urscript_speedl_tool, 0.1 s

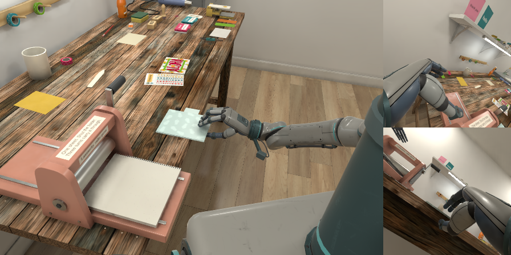R 66 587 756, -85 50 17, -49 -87 11, 29, tips 15 25 122, 21 69 123, 4 70 123, -13 70 120, -28 73 108. L -363 287 345, 29 45 85, 94 4 -34, 93, tips 15 10 122, 21 -103 119, 4 -105 123, -13 -106 119, -28 -102 98. Camera 592, 2 61 79, 100 -4 0

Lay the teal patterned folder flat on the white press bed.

speedl(in_tool([0.003, 0.001, 0.006, 0.00, 0.00, 0.00]), a=5) # right
rq_move(175) # right
set_thumb([0.000, 0.000, 0.000]) # right
set_index([0.000, 0.000, 0.000]) # right
set_middle([0.000, 0.000, 0.000]) # right
set_ring([0.000, 0.000, 0.000]) # right
set_little([0.000, 0.000, 0.000]) # right
speedl(in_tool([0.000, 0.000, -0.001, 0.00, 0.00, 0.00]), a=5) # left
rq_move(0) # left
set_thumb([0.000, 0.000, 0.000]) # left
set_index([0.000, 0.000, 0.000]) # left
set_middle([0.000, 0.000, 0.000]) # left
set_ring([0.000, 0.000, 0.000]) # left
set_little([0.000, 0.000, 0.000]) # left
